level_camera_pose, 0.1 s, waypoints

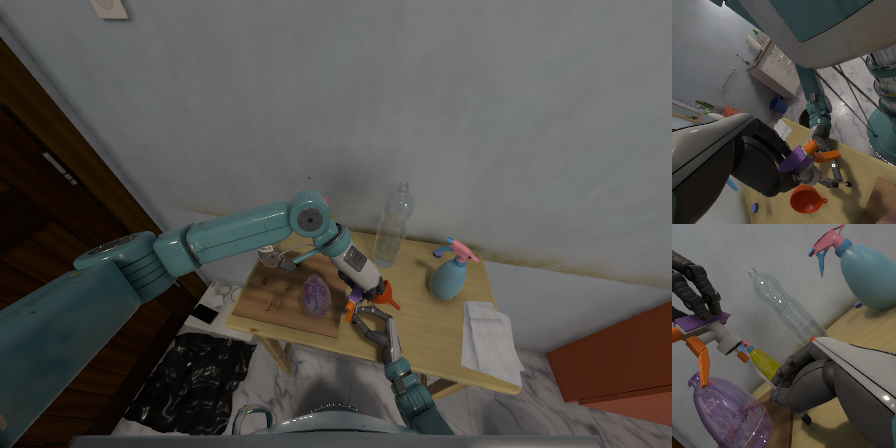R 59 598 244, -85 0 52, 52 -7 85, 0, tips 16 38 124, 23 54 125, 7 53 125. L 53 455 240, 9 99 14, -85 1 52, 17, tips 13 -28 124, 21 -60 125, 4 -61 126. Base. Head 0 46. Camera 672, 0 72 70, 100 0 0
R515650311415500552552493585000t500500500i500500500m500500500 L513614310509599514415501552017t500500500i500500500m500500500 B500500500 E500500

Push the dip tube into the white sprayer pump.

Rt500509497i499497498m499495498 L513614310509599514415500552002t502479493i499512495m500508497 E499498
